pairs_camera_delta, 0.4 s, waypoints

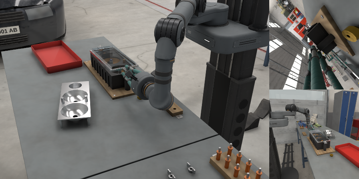R -30 -79 1317, -43 -38 82, 2 90 43, 25. Base. Camera 667, 0 -88 -48

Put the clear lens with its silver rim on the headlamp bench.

position x=-6 y=-7 z=+11 rotation rx=-0.1 ry=+0.0 rz=-0.1 grip=-1 | base forward=+0 left=+1 turn_left=+0.0
